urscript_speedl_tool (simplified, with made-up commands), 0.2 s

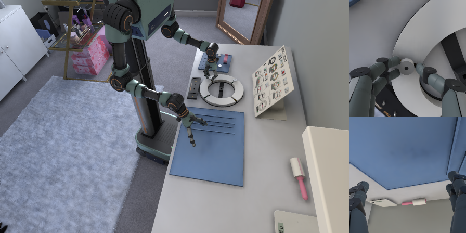R 54 984 684, 49 83 -25, 46 0 89, 126, tips 0 -75 146, 12 74 147, -12 74 147. L 177 1075 1242, 0 100 0, 69 0 -72, 25, tips 0 22 146, 12 -20 147, -12 -20 147. Base. Camera 1121, -6 77 64, 100 8 0

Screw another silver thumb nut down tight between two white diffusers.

right: speedl(in_tool([0.000, 0.000, 0.000, 0.00, 0.00, 0.00]), a=5)
right: rq_move(0)
right: set_thumb([0.000, 0.000, 0.000])
right: set_index([0.000, 0.000, 0.000])
right: set_middle([0.000, 0.000, 0.000])
left: speedl(in_tool([0.001, 0.001, -0.003, 0.00, 0.00, -0.21]), a=5)
left: rq_move(204)
left: set_thumb([0.000, 0.000, 0.000])
left: set_index([0.000, 0.000, 0.000])
left: set_middle([0.000, 0.000, 0.000])
set_base([0.000, 0.000, 0.00])
